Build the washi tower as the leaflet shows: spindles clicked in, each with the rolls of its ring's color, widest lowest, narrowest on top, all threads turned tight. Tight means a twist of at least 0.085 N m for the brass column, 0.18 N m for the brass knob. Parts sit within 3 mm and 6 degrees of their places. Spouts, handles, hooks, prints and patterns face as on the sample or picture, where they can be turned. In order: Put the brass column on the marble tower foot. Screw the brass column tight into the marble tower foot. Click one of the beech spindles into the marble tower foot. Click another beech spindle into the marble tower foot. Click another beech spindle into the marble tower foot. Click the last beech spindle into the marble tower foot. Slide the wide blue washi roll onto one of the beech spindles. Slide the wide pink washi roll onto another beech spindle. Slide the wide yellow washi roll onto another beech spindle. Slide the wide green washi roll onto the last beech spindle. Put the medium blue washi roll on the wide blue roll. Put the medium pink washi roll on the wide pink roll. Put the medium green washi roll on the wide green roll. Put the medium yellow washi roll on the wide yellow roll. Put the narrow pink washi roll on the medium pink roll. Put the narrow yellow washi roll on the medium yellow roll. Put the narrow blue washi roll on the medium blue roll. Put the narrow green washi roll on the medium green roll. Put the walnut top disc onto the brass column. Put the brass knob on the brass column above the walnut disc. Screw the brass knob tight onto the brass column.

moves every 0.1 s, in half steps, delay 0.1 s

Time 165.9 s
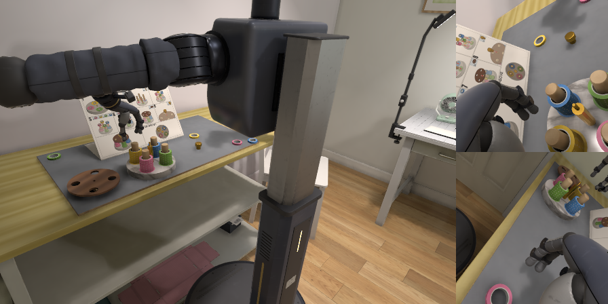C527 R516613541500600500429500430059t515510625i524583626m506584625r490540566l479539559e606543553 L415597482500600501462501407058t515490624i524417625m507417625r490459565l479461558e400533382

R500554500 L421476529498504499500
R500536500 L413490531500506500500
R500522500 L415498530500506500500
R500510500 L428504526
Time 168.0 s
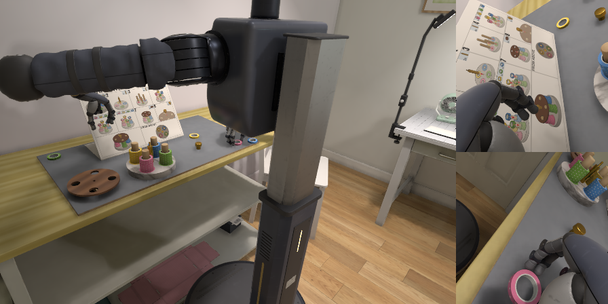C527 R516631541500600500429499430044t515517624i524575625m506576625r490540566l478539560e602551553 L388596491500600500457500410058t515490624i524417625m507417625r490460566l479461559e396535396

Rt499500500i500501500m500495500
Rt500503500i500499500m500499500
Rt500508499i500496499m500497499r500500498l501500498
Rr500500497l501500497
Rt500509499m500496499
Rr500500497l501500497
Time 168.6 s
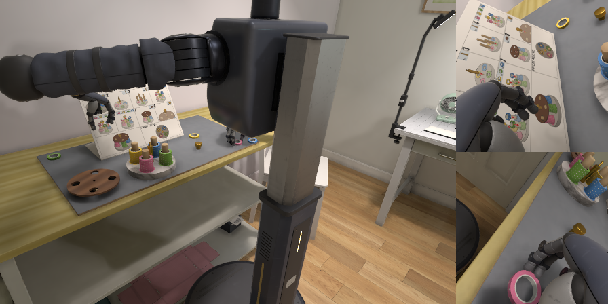C527 R516631541500600500429500430041t515517625i524574625m506574625r490540564l479539558e602551553 L388596491500600500457500410058t515490624i524417625m507417625r490460566l479461559e396535396

R501500498r500500497
R498482496
R491462492r500500497l500500498
R473448476500502500500
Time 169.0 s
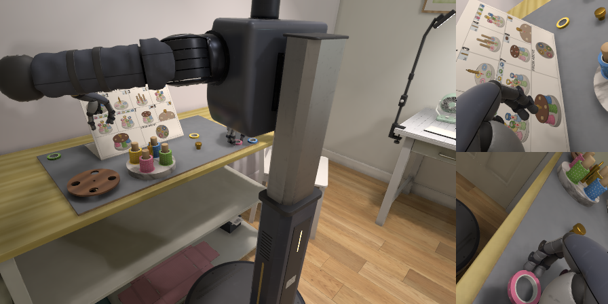C527 R515628541500600500429499430041t515518625i524574625m506573625r490540561l479539555e603550553 L388596491500600500457500410058t515490624i524417625m507417625r490460566l479461559e396535396

R454444457500506500500
R435448441500508500500r500501499l500501499
R425452435500508500500
R423458431500508500500e429520524
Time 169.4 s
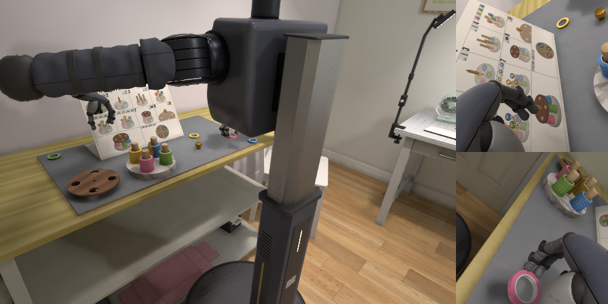C527 R505617531500600500426500433041t515518625i524574625m506574625r490541559l479540553e595552557 L388596491500600500457500410058t515490624i524417625m507417625r490460566l479461559e396535396

R421460430500508500500t501508499r500501499l500501499
R419464429500508500500
R421468427500508500500
R421470427499508502500
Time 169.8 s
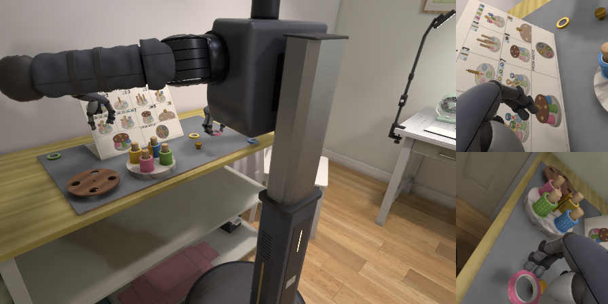C527 R487609515500600500422500437041t515518625i524574625m506573625r490542558l478541552e576558560 L388596491500600500457500410058t515490624i524417625m507417625r490460566l479461559e396535396

R421472427499508502500
R418474428500508500500
R419476426500508500500
R419480426500508500500
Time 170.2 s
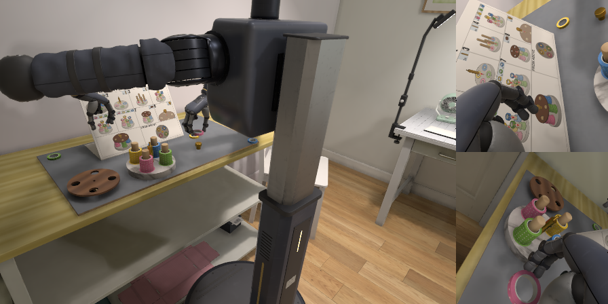C527 R470603500500600500419500442041t515518625i524574625m506573625r490542558l478541552e551564558 L388596491500600499457500410058t515490624i524417625m507417625r490460566l479461559e396535396

R419482426500508500500e387508465
R417484425499508502500e390504457
R417488425499508502500
R419494426500506500500
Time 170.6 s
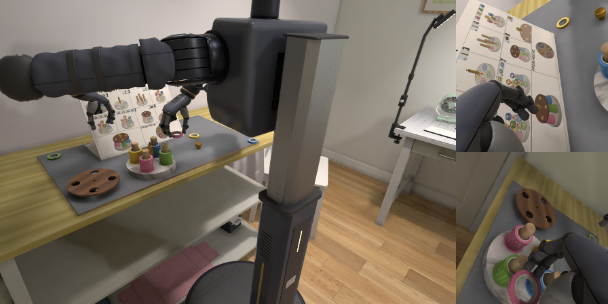C527 R452600483500600500415500447041t515518625i524574625m506573625r490542558l478541552e527565549 L388596491500600500457500410058t515490624i524417625m507417625r490460566l479461559e396535396

R421498427500506500500
R430506438502506501500
R448512451501506503500e448492458
R469516471e469486481
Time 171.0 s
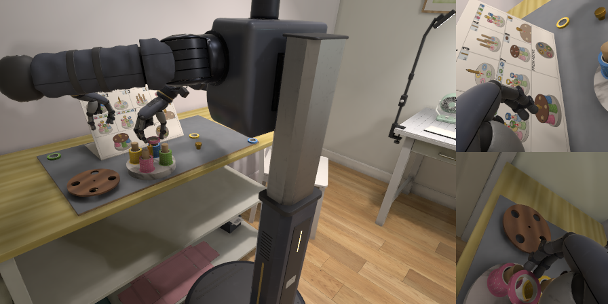C527 R436600469501600500413501451041t515518625i524574625m506573625r490542558l478541552e511565536 L388596491500600500457500410058t515490624i524417625m507417625r490460566l479461559e396535396

R484516488499502502500e485488493
R495512497e494494499
R500504500
hold
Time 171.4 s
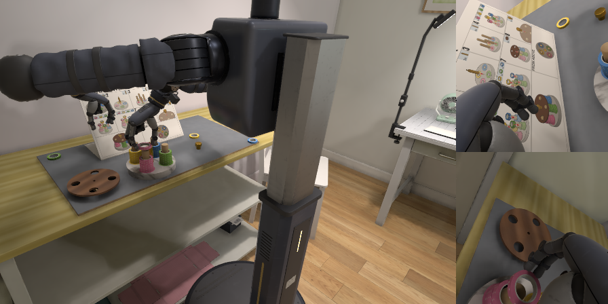C527 R433603466501600500412500452041t515518625i524574625m506573625r490542558l478541552e509563536 L388596491500600500457500410058t515490624i524417625m507417625r490460566l479461559e396535396

hold
R502504501
R501510503
R501516503
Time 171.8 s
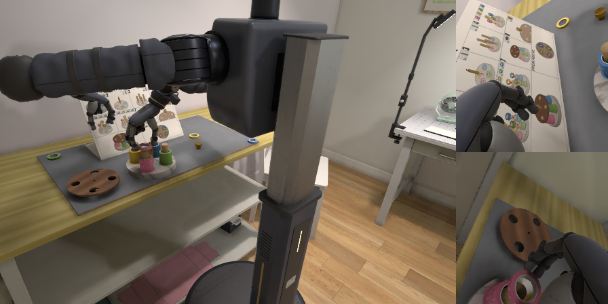C527 R433604466500600500412500452041t515518625i524574625m506573625r490542558l478541552e509564536 L388596491500600500457500410058t515490624i524417625m507417625r490460566l479461559e396535396

R502520501
R502524501
R500526500
R500526500
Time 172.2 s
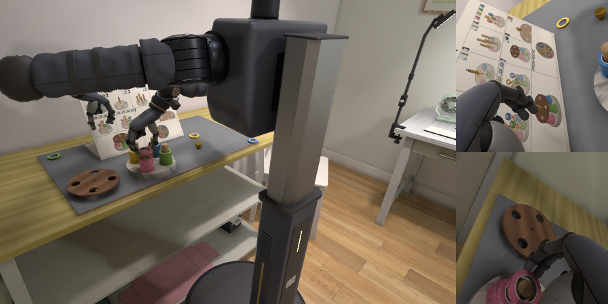C527 R433609466500600500412500452041t515518625i524574625m506573625r490542558l478541552e510566535 L388596491500600500457500410058t515490624i524417625m507417625r490460566l479461559e396535396

R500524500
R502518501
R500510500t501506499i499497500m500497499
Rt500502500i500499500m500499500
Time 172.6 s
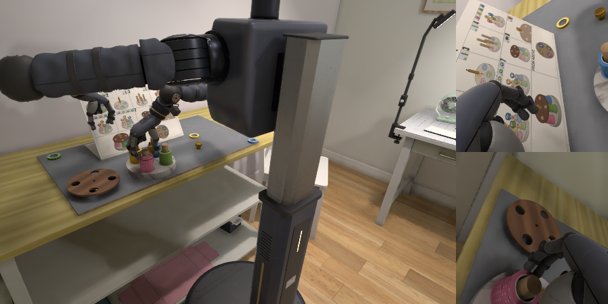C527 R433613466500600500412500452041t515518625i524574625m506574625r490542558l478541552e511568534 L388596491500600500457500410058t515490624i524417625m507417625r490460566l479461559e396535396

Rt500499500i500501500m500501500
R502500501500502500500t500498500i500502500m500502500
Rt500497500i500504500m500504500
Rt500496500i500504500m500504500
